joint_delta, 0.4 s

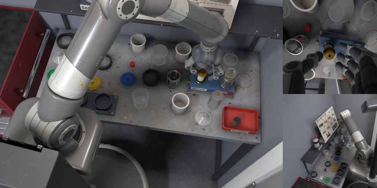R joints 26 42 -22 96 6 49 9, 494 -406 128, 2 -6 -100, 21 -98 6, 35, tips 0 -30 175, 30 28 178, 0 28 178, -30 29 178. Torso joints 856. Base. Camera -183 -330 1199, 43 12 -90, 24 -97 -1

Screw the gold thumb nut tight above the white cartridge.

R500499501501498499498477t500511500i500488500m500488500r500488500 B500500500
